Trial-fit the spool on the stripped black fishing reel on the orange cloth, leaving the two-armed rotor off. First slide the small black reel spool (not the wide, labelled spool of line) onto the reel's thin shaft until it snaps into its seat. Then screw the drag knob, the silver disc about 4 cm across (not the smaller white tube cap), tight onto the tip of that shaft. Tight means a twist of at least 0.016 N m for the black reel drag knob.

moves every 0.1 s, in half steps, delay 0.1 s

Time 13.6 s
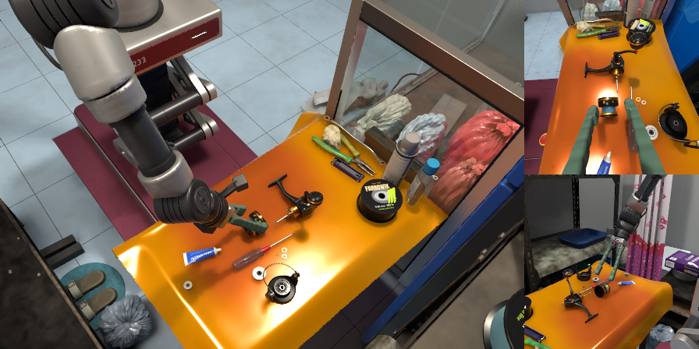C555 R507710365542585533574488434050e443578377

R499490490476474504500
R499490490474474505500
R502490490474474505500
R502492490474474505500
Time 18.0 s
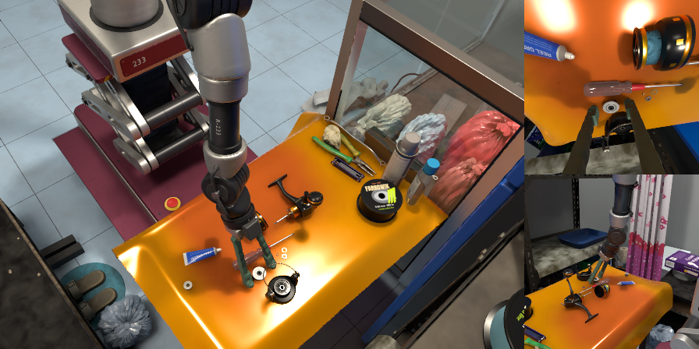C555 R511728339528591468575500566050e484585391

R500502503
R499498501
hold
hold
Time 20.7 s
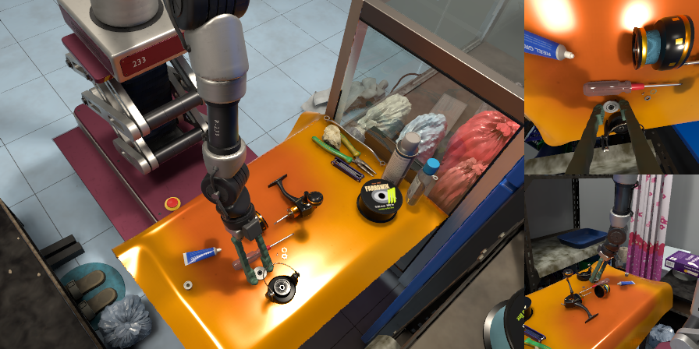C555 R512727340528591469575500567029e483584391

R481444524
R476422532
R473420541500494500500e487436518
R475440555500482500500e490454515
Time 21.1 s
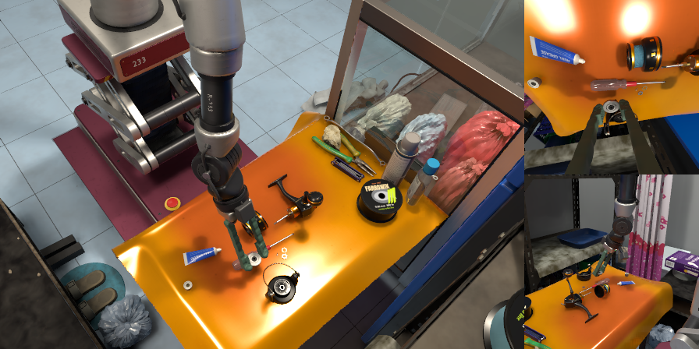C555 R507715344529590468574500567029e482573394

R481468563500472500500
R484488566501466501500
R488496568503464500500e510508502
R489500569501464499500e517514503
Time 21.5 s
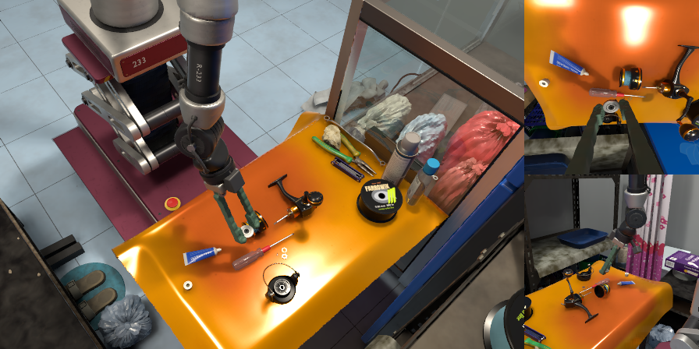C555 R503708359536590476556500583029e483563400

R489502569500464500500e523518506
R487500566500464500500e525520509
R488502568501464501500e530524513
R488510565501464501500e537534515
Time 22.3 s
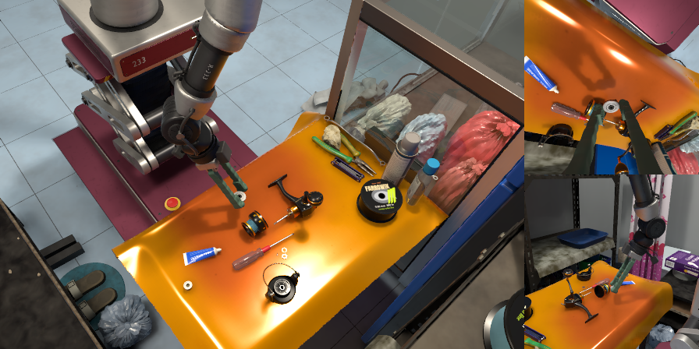C555 R499718383542591495514499599029e501579408

R500546503e538580516
R499534501e521556507
R499522501
R497512503
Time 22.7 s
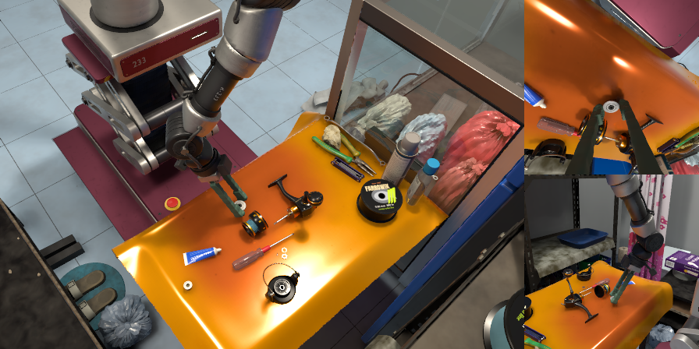C555 R499727383542591495513500599029e506591410

R499502501
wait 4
R499498501
hold
hold
R499498501500500500517
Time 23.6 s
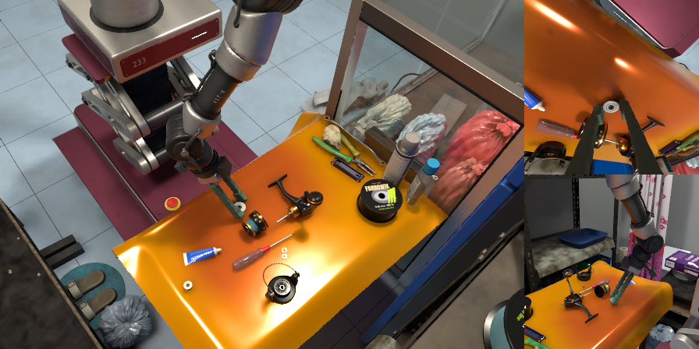C555 R499727383542591494514500599029e506591410

hold
hold
hold
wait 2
R499470501
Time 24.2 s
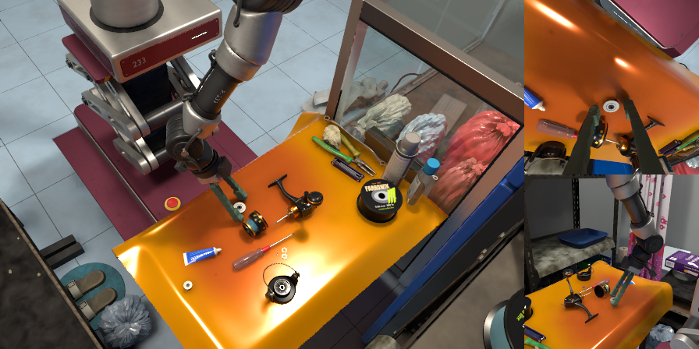C555 R499727383542591494514500599046e506591410

R499440501
R499420504
R504418507503502500522
R522430517513512504500
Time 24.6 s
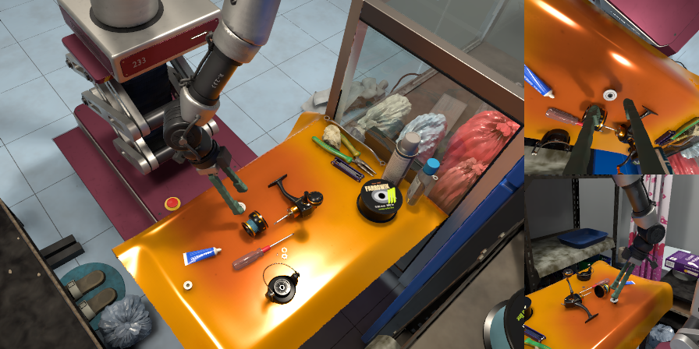C555 R499714383542591494514500599046e504575414

R542452532524524507500
R558476542531530509500
R563496547535534510500e504488513
R567506549535536510500e513510507
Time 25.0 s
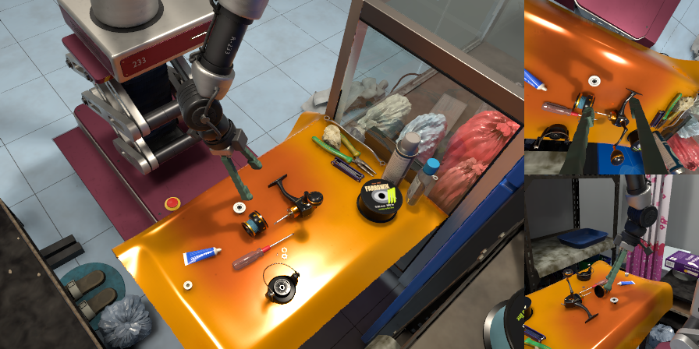C555 R510705390537593504532483593068e502563420

R569506550537536509500e516520504
R565504549537536509500
R565504549537536509500
R569504550537536509500
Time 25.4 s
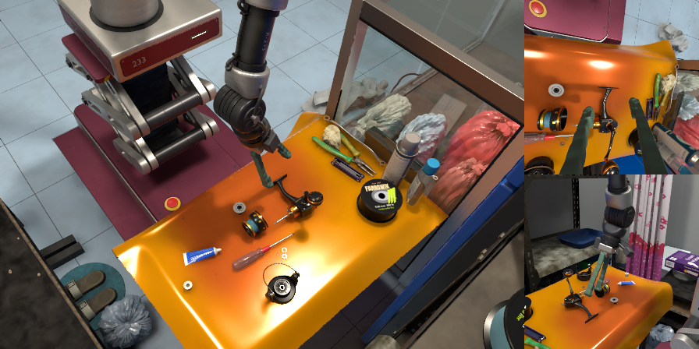C555 R523707399533593518554466577068e504564422

R567504549535538510500
R562504540531540512500
R553504529525542514500
R538504510513546516500
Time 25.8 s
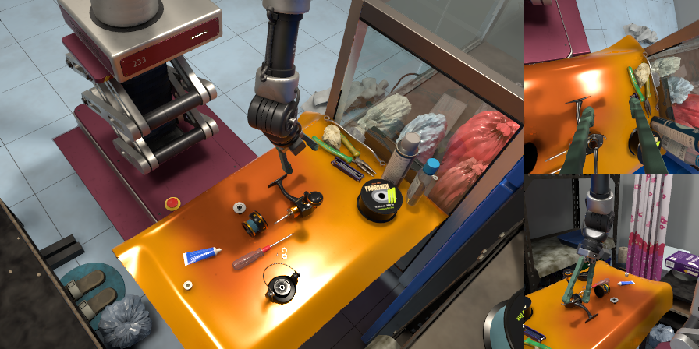C555 R537708408532589533575455548068e508569424

R526502492501548518500
R516502482497548520500e528522537
R513504479493546521500
R510504479491546523500
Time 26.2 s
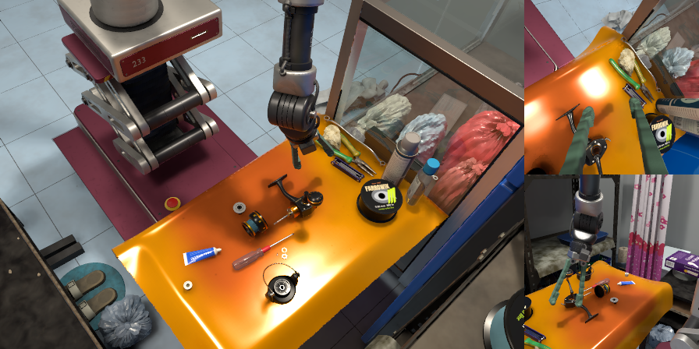C555 R544709407529593524594467512068e514570435

R510502479493546521500
R512502477493546521500
R512504477493548524500
R512502480493546524500
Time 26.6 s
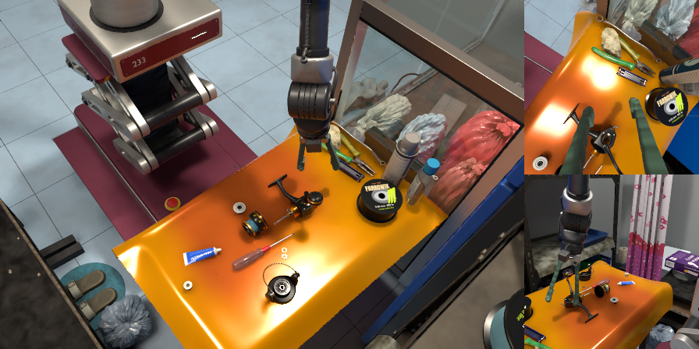C555 R547710402519598511597484481068e520574445

R512502480493546521500
R509502480493546521500
R509504480491548523500
R510504482491548523500
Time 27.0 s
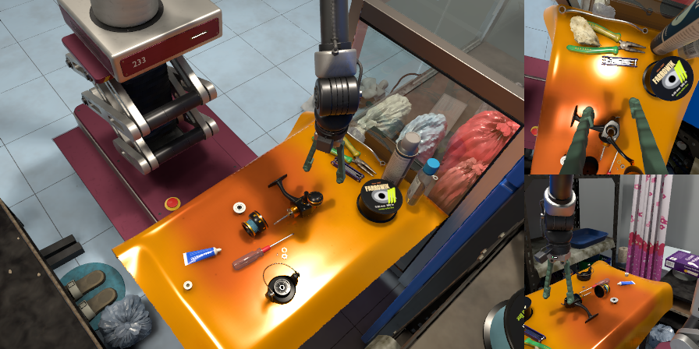C555 R550711397503600502586498449068e525584456

R510502482494548523500
R509502480494546523500
R509504480493544521500
R503504483488540520500
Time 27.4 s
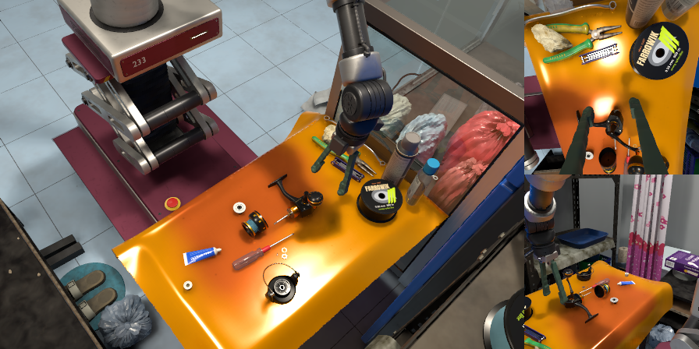C555 R552712392486599499562509422068e528599459

R496506487484536518500
R489508491480530517500
R483510491477524517500
R482510493476520518500
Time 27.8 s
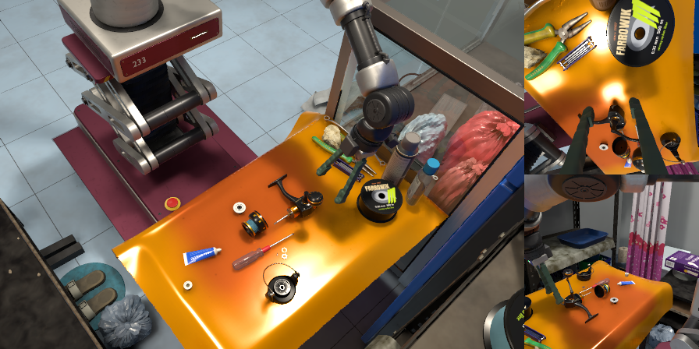C555 R551714389470595493539505408068e529610461

R480510494474520520500
R477510494474520520500
R479508496476518518500
R483506497480516514500
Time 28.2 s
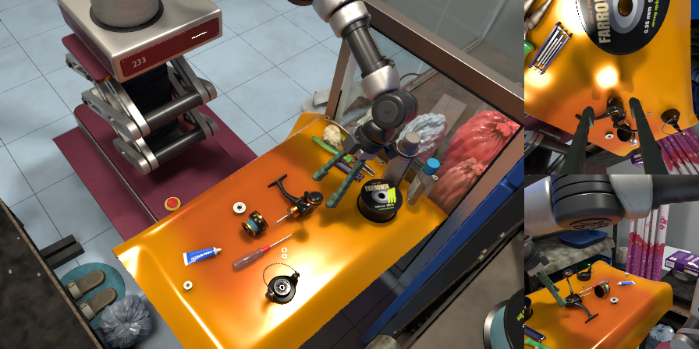C555 R548716387457588483527494404068e528619463

R487504498487512510500
R490500498494506506500
hold
hold
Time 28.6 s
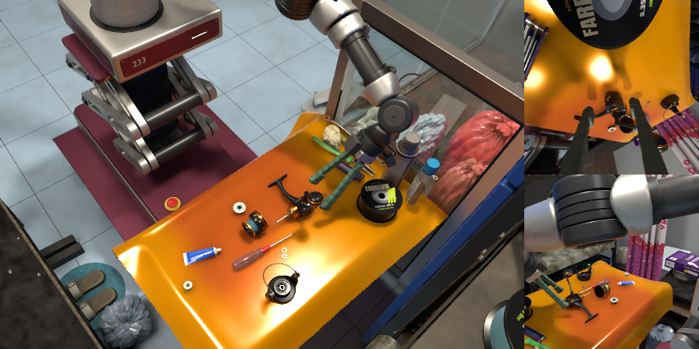C555 R545718387447582478519486403068e527626462

hold
hold
R489508497499500504500
R479518493500500508500
R476522493500502508500
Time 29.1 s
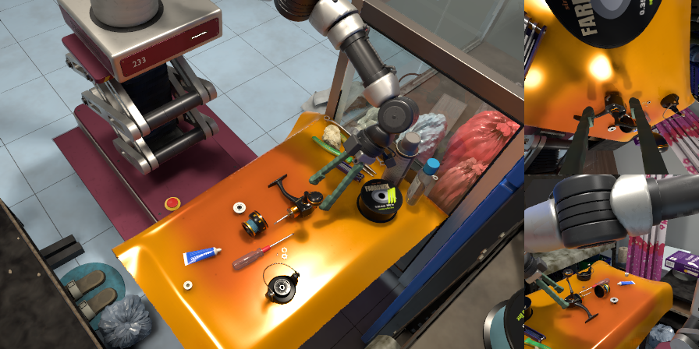C555 R544719386446581478519486403068e526629459

R480516497
R483514497
R484514498
R490508498
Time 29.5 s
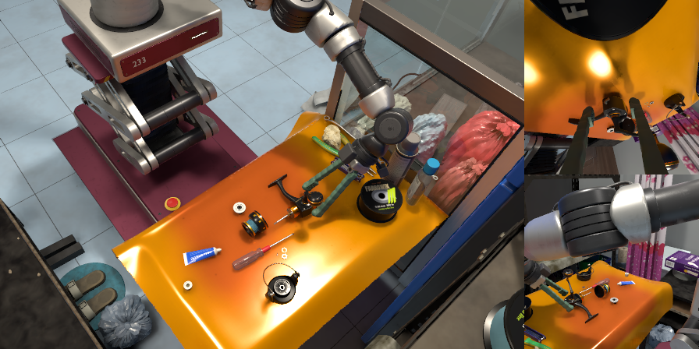C555 R541723384443579478519487403068e525632458

hold
hold
R496496501500498500460
R496496501500498500460
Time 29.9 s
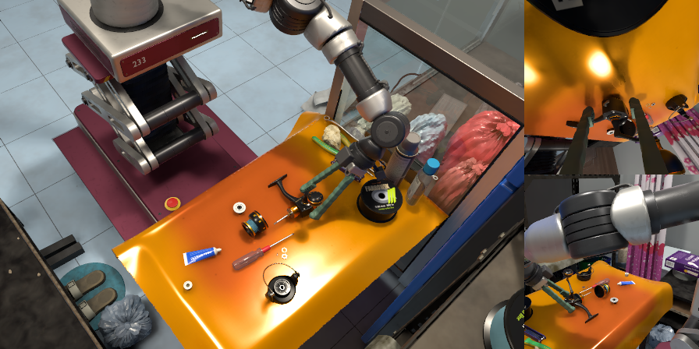C555 R540724384443579478519487403068e525632458

R497496503500500500460
R496496504500502500460
R494496503499500499490
R496496501499500499490
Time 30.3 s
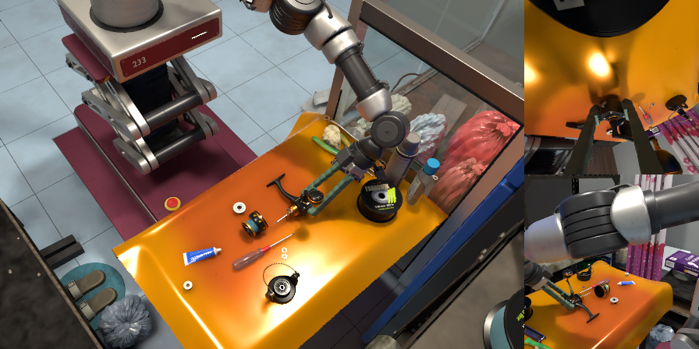C555 R540724384443579478519487403042e525633458

R497496503500500500490
hold
hold
hold
hold
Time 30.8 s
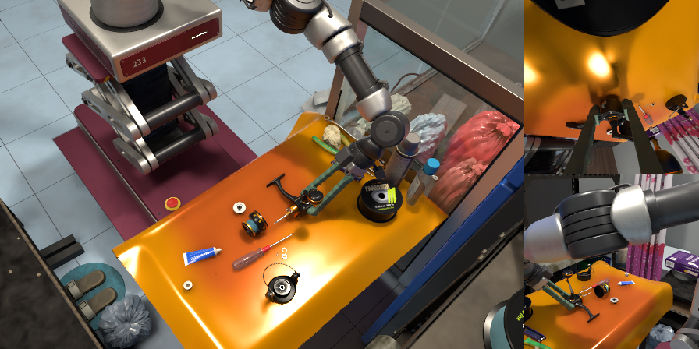C555 R540724384443579478519487403041e525632458

R493484504503500500500
R487472507507500499500
R480472511514498500500
R474480514520498500500
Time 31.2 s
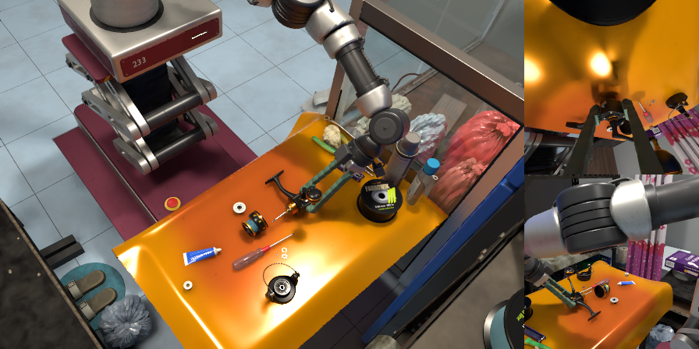C555 R538721385444581482520493402041e526628460

R472486514520498500500
R473488512518498499500
R476494504513500502500
R480498494
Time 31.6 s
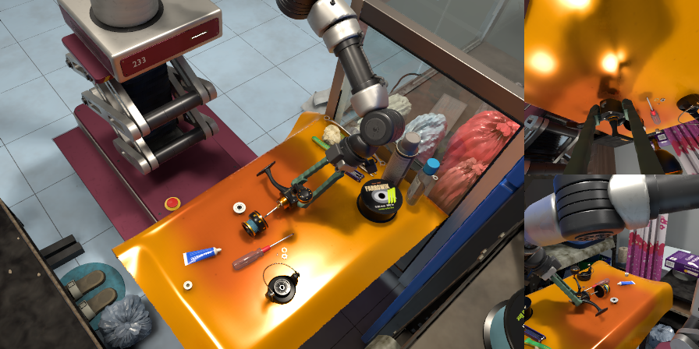C555 R533719387444583493521505402041e527623458

R482502490501500501500
R486502491
R490500496
hold
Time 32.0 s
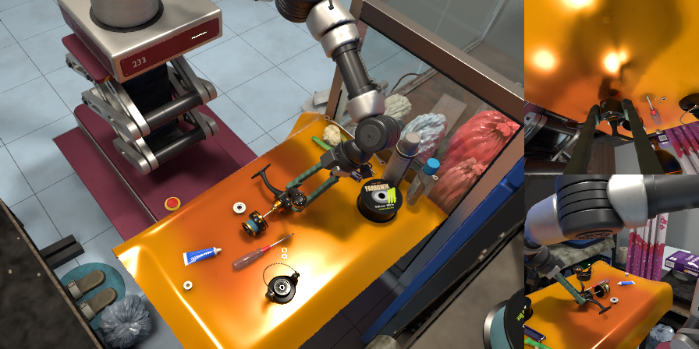C555 R530720385444583493521506402041e527624456

hold
hold
R499494501
hold
hold
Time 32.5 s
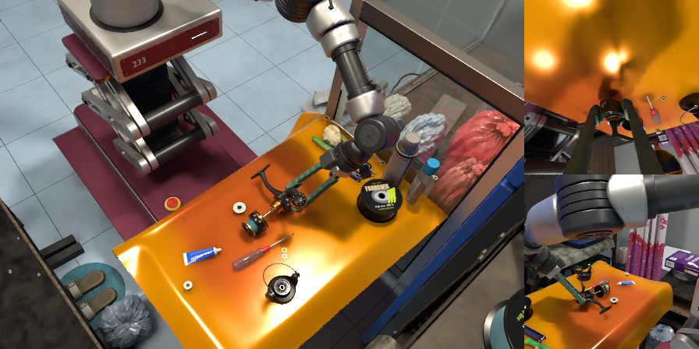C555 R530720385444582493521506402041e527624457

R497496500
R493496496
R489498494
R490498496
hold
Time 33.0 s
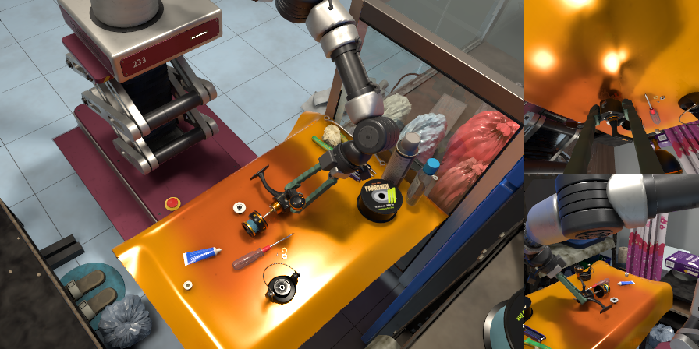C555 R529720384444583493521506402041e527624456

R494496500
R494496500
R494496500
R494498500
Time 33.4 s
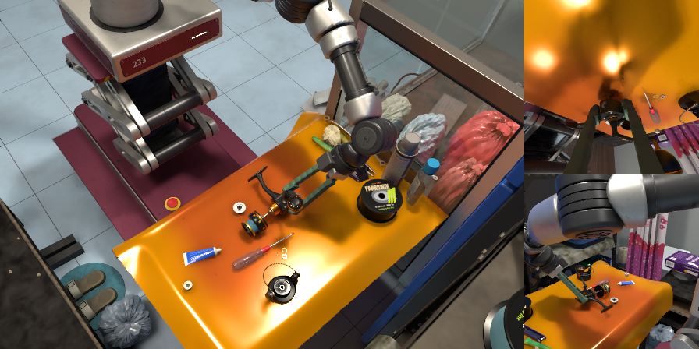C555 R528720384444583493521506402041e527624456

R496498499
R497496500
hold
hold
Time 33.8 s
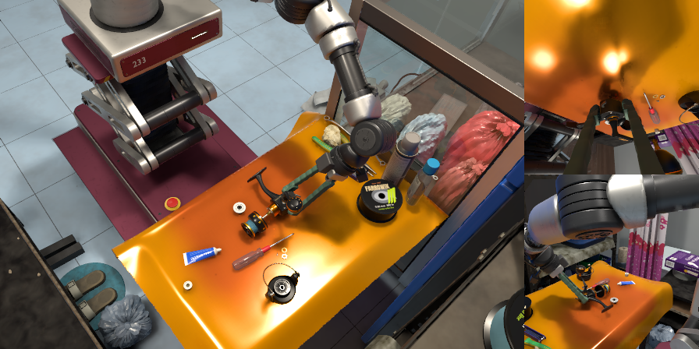C555 R528720383444582493521506402041e527624456

hold
R497494503499498499500
R496494501500498497500
R494494500501498499500
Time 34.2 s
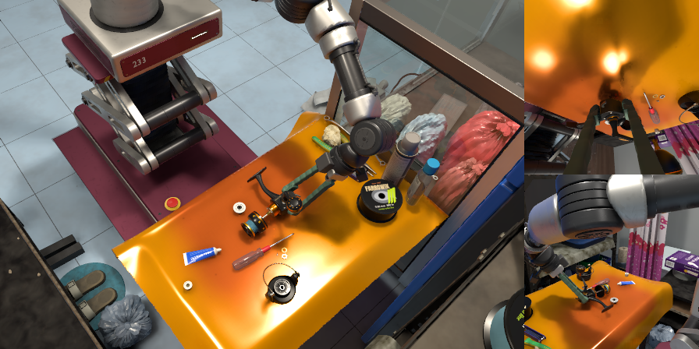C555 R528720383445583493522506403041e527623457

R493496499
R493498499
R492498497
R490498496
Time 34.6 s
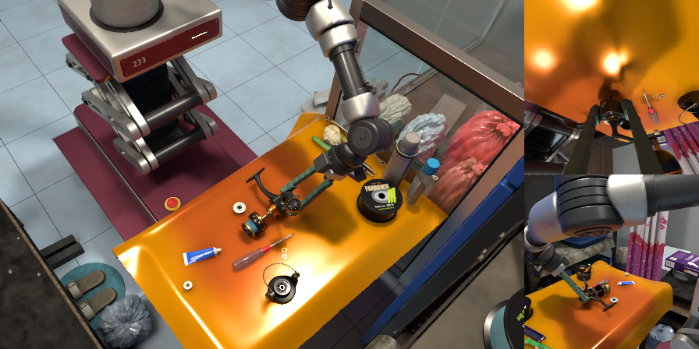C555 R527720382445583493522507403041e527623456

R490498496
R492498497
hold
hold
